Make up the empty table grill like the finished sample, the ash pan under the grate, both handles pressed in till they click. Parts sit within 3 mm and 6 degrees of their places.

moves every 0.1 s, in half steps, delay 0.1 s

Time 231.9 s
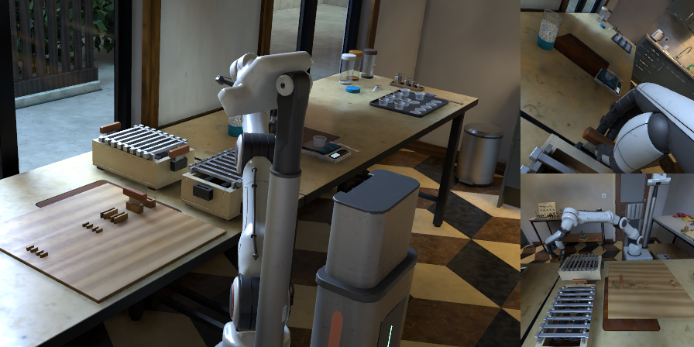C522 R518675758504600506559493581011t522549676i534582678m510582678r486561579l469560572e508640625

hold
R501498499499500501500
R501500499496502502500
R501504499t506535486
R500508497
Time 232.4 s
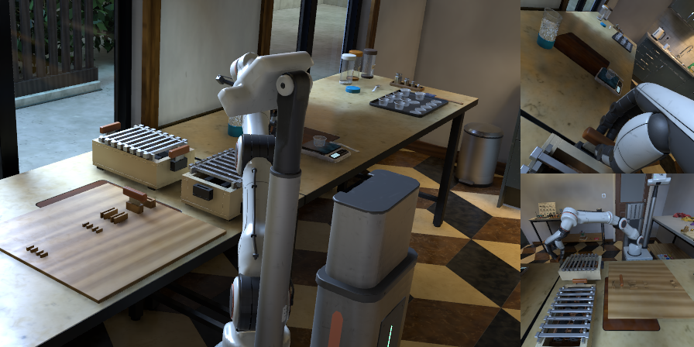C522 R518676758503600504559495580011t522549676i534582678m510582678r486561579l469560572e508643627

R501508496
R500506497
R500508497
R500508497
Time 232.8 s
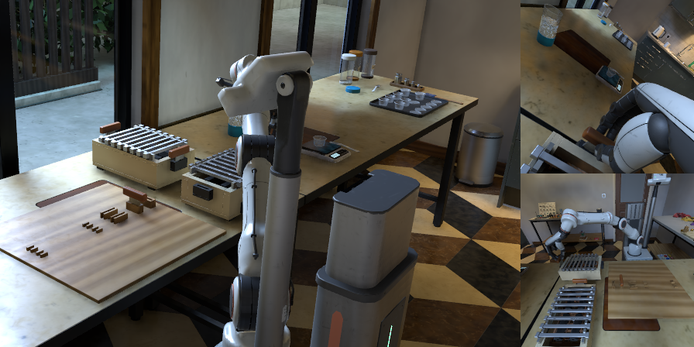C522 R518678758504600504559495580011t522549676i534582678m510582678r486561579l469560572e508642626

R501508499
R501508499
R500508497
R500506497
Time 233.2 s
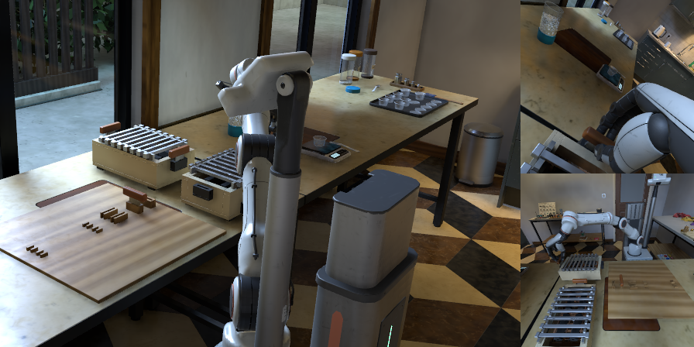C522 R518681758504600504559495580012t522549676i534582678m510582678r486561579l469560572e508641625

R500506497
R500506497
R500508497
R500508497
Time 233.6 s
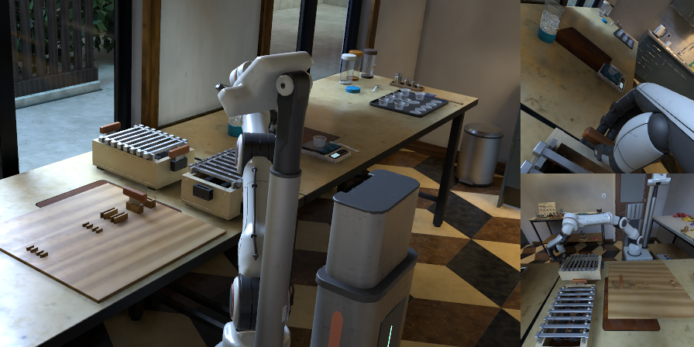C522 R518683758504600504559495580012t522549676i534582678m510582678r486561579l469560572e508640625

hold
hold
hold
R500504497
R501510499
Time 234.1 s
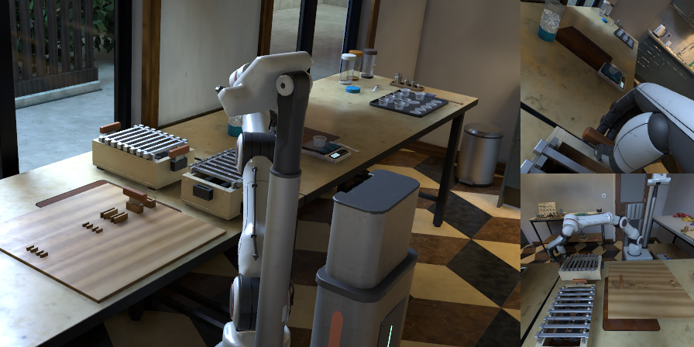C522 R518684758504600504559495580011t522549676i534582678m510582678r486561579l469560572e508640624

R501516499
R500520497
R500524497
R499526499
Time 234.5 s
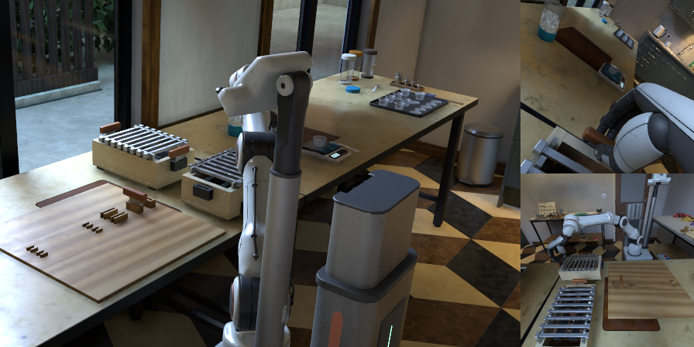C522 R518685758504600505559494580011t522550676i534582678m510582678r486561579l469560572e508639624

R499528499t503534486i496482493
R499526499
R499518499
R499510499
R499502499
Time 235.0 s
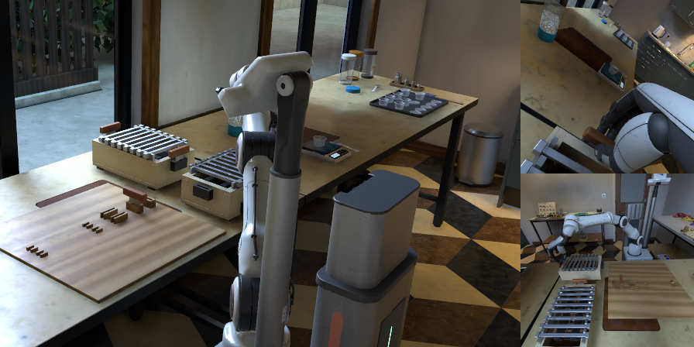C522 R518685758504600505559494580011t522550676i534582678m510582677r486561579l469560572e508639624

R499494499
R500492497
hold
hold
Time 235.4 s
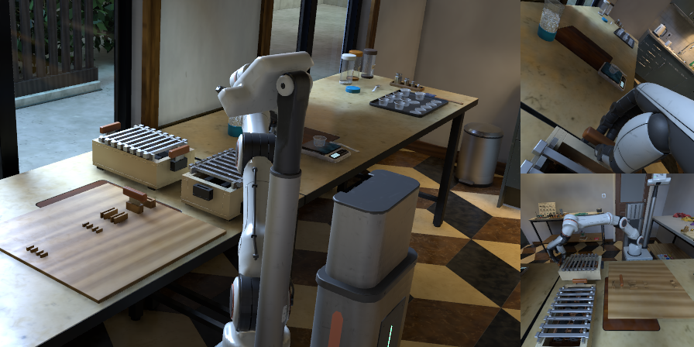C522 R518684758504600504559495580011t522549676i534582678m510582678r486561579l469560572e508640625

R500496497t502518494i498491497m499491496
R500498497t501500500i500499500m500499500
Rt500499500i500501500m500501500
R500496497t500499500i500502500m500501500
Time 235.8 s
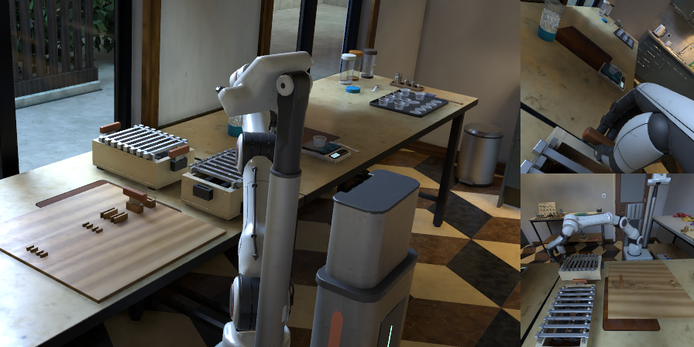C522 R518684758504600504559495580015t522547676i534584678m510584678r486561579l469560572e508640624

Rt500499499i500502499m500502499
R500492497t500498500i500502500m500502500
R500472497t500496500i500504500m500505500r500498505l501497503
R498454496t500497500m499504500l500498504
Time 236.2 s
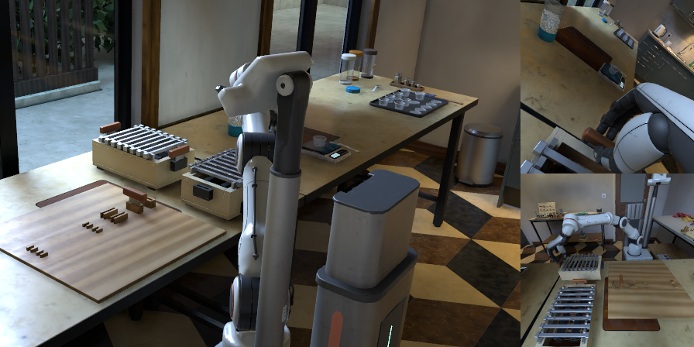C522 R518682758504600504559495580020t522545676i534587678m510587678r486561580l469559573e508640625

R490448490t500499501r500497510l501497508
R478456482r500499506l501499505
R458464466r500500505
R439474451i499500500r500500503l501500502
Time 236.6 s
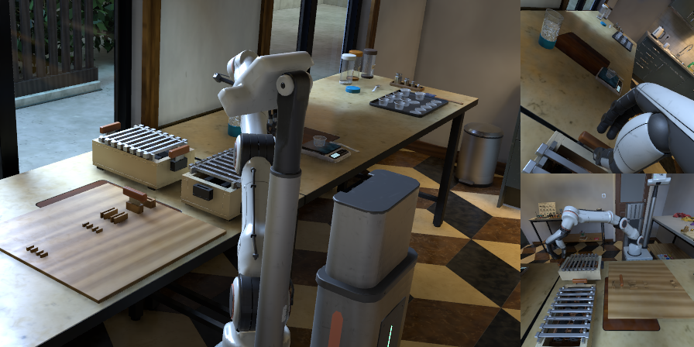C522 R513673755503600504559495580024t522544677i534589678m509590678r486558589l469556580e506639623

R424484441r500500503l500500502
R420494436r500500503l500500502
R418500435500498500500r500499502l500500503
R418502435r500499502
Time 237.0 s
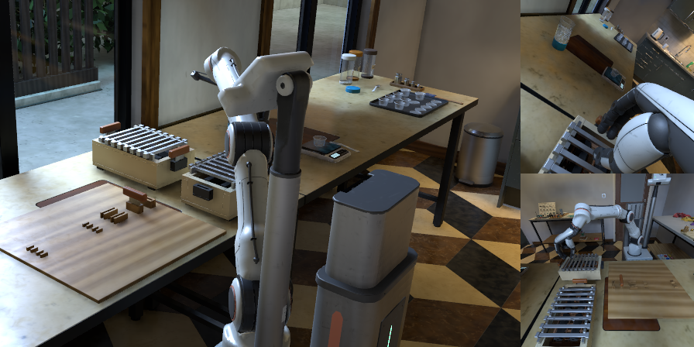C522 R496671742504600505559494581024t522544677i533589678m509590678r486558593l469556583e501628610

R418504435
R417506437
R417508437
R418510435500500500500l501499500
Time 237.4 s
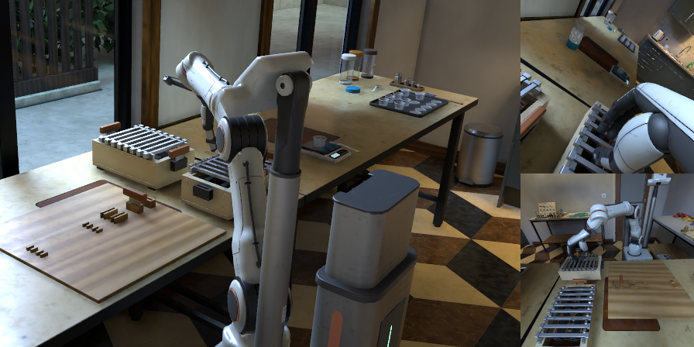C522 R477673729504600505559494581024t522544677i533589678m509590678r486557594l469556584e497622600

R420510436
R417512437
R420514439
R420516436
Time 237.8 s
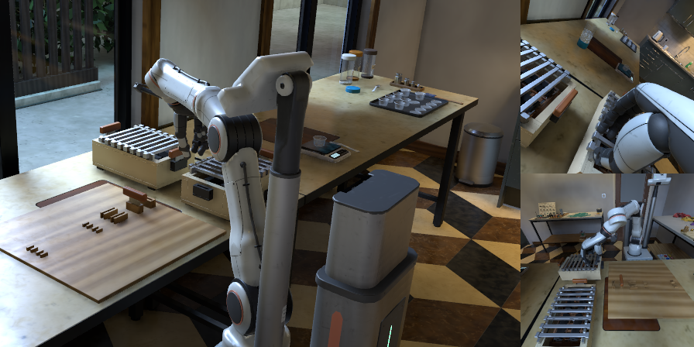C522 R459676715504600506559493581024t522544677i533589678m509590678r486557594l470555584e494619593

R421518438
R420520439
R418522438500498500500
R421522438
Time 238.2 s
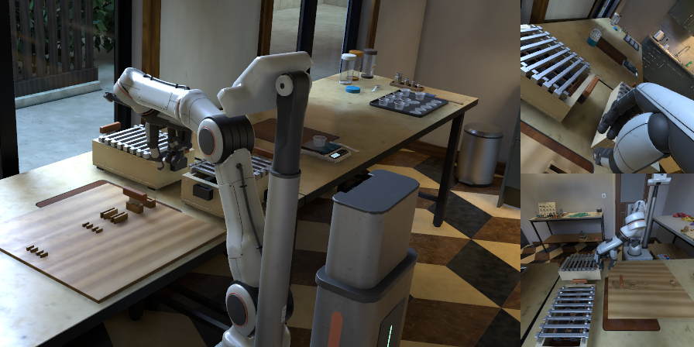C522 R441681702504600507558492581024t522544677i533589678m509590678r486557594l470555584e489619588

R429524445
R437528450
R455528463
R471524476
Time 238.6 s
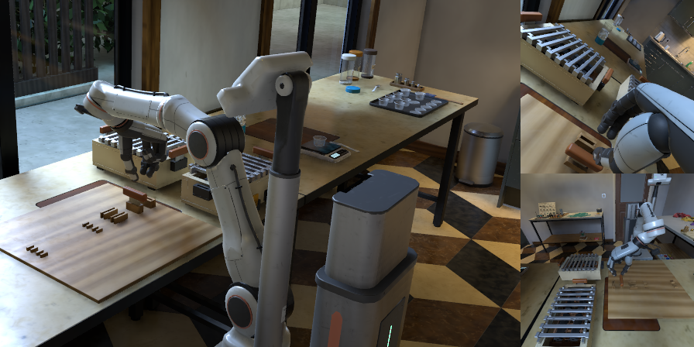C522 R427686692505600507558492581024t522544677i533589678m509590678r486557594l470555584e484620586

R488512489
hold
R503498500
hold
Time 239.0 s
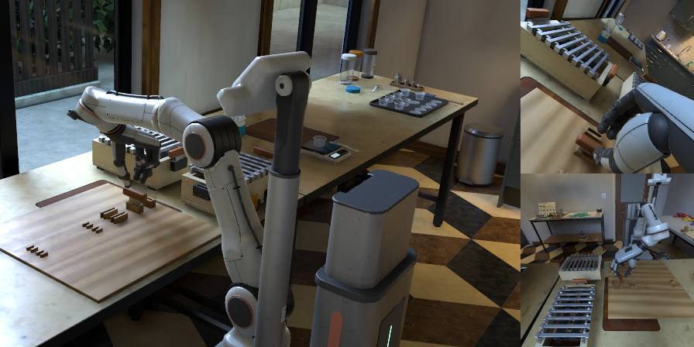C522 R425688691504600506558492581024t522544677i533589678m509590678r486557594l470555584e483620586

hold
hold
R503500500
R504500501
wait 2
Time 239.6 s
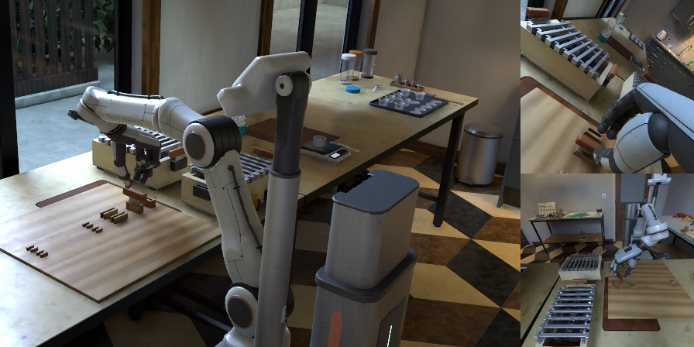C522 R426689691504600506558493581024t522544677i533589678m509590678r486557594l470555584e483620587

hold
R500518500
R500538500
R501546499
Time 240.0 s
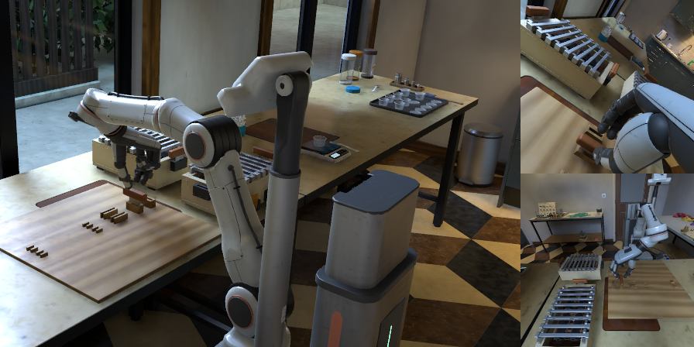C522 R425693691504600506558493581024t522544677i533589678m509590678r486557594l470555584e483621587

R501534499
R501520499
hold
hold
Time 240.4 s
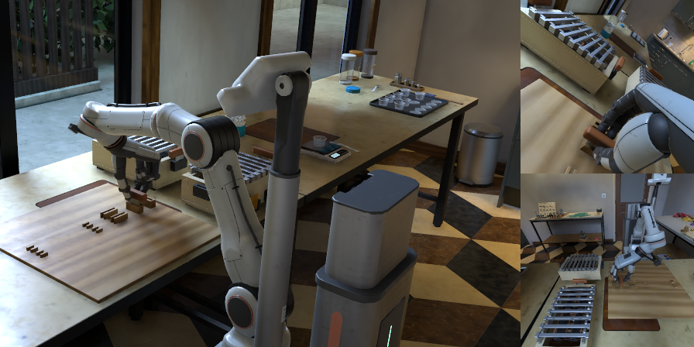C522 R426698691504600506558493581024t522544677i533589678m509590678r486557594l470555584e482621587

hold
Rt500504500i500498500m500497500
Rt500506500i500495500m500495500
Rt500506500m500495500
Rt499506500i500495500m500495500
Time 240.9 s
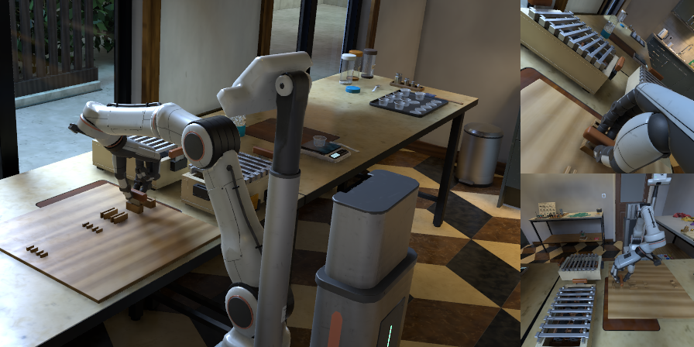C522 R426698691504600506558493581016t522548677i533585678m509586678r486557594l470555584e482621587

Rt500502499i500499500m500499500
Rt501515495i499494498m499494497r500500498l500501498
Rt503529489i498487495m499488494r500500496l501500496
Rt504537484i497482493m499483492r500500496l501501496
